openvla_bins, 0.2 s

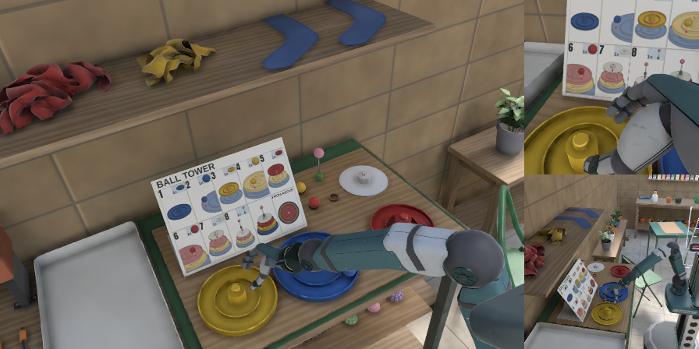R -33 269 1179, -54 75 39, -26 -59 77, 58, tips 15 10 124, 21 83 125, 4 84 125. Base. Camera 1050, -9 -78 -63

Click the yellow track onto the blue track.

116 139 136 127 125 126 155 128 128 128 128 128 128 128 128 128 128 128 128
